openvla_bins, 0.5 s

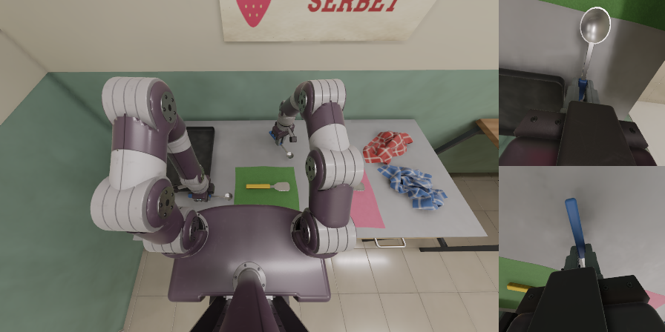R 156 -125 859, 0 46 89, 86 -45 24, 15. L -184 131 725, -1 46 89, -3 89 -46, 15. Base. Head 0 62. Camera 1560, 0 -47 -88

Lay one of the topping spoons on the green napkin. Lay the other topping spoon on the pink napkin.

197 180 103 129 99 74 1 192 115 137 127 127 126 0 128 128 128 128 128
